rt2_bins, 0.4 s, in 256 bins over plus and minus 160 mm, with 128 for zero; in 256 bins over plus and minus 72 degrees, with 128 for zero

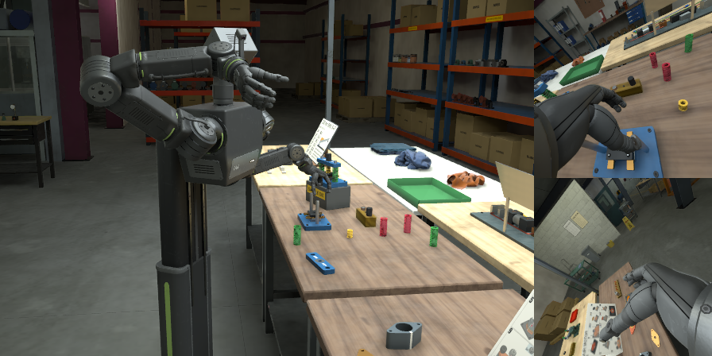R 380 -365 643, 96 14 -23, 6 -95 -30, 81, tips 13 -10 103, 18 89 104, 3 90 105, -11 90 102, -24 88 86. L 204 560 161, 21 -15 -97, -60 -80 -1, 57, tips 13 -4 105, 20 -74 105, 5 -74 105, -8 -34 55, -18 -33 50. Base. Camera 819 -1458 714, -38 90 -23, 92 39 0

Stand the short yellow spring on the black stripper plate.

0 128 128 128 128 128 128 0 128 128 128 128 128 128 128 128 128 128 128 128 128 128 128 165 103 115 121 118 148 74 128 128 128 128 128 128 128 128 128 128 128 128 128 128 128 128 128 128
